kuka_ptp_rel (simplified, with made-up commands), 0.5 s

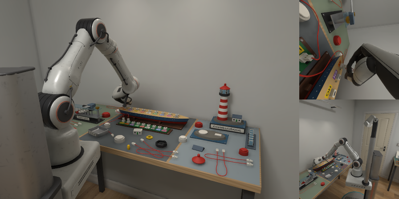R joints 19 37 103 90 47 159, 783 -88 92, 70 -19 -69, 34 93 10, 0, tips 25 57 154, 27 73 155, 10 64 89, -14 61 80, -31 59 72. Torso joints 554. Base. Camera -575 -410 534, 95 11 -29, 11 -99 -2

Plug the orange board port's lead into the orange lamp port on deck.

PTP_REL {A1 -0.08, A2 -2.04, A3 0.76, A4 -1.23, A5 -0.35, A6 1.94}
GRIP(16.2)
SET_thumb({thumb_x -2.5, thumb_y -31.8, thumb_z 8.3})
SET_index({index_x -6.0, index_y 33.4, index_z 9.3})
SET_middle({middle_x -0.2, middle_y -1.3, middle_z 12.0})
SET_ring({ring_x 0.2, ring_y -4.1, ring_z 12.6})
SET_little({little_x 0.5, little_y -2.7, little_z 11.3})
